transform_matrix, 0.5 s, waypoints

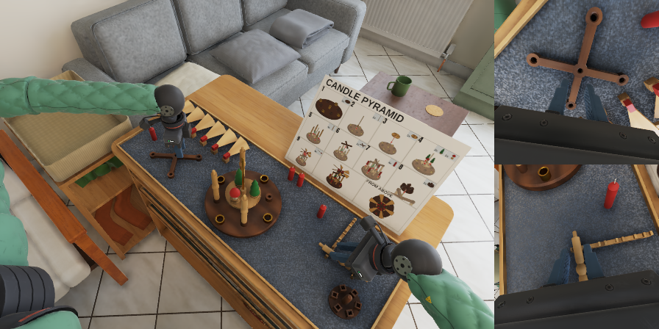R 633 -163 820, 4 61 -79, 100 -6 0, 24. L 614 407 808, 0 0 -100, 81 59 0, 27. Camera 245 -160 1566, 48 38 -79, 63 -77 2
right matrix: 0.049 0.998 0.037 0.633 0.788 -0.061 0.613 -0.163 0.614 0.000 -0.789 0.820; gripper: 0.024
left matrix: -0.588 0.809 0.001 0.614 0.809 0.588 -0.002 0.407 -0.002 0.000 -1.000 0.808; gripper: 0.027

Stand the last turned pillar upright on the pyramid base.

right matrix: 0.044 0.998 0.042 0.633 0.786 -0.061 0.615 -0.163 0.617 0.006 -0.787 0.792
left matrix: -0.587 0.809 0.001 0.614 0.809 0.587 -0.002 0.408 -0.002 0.000 -1.000 0.808
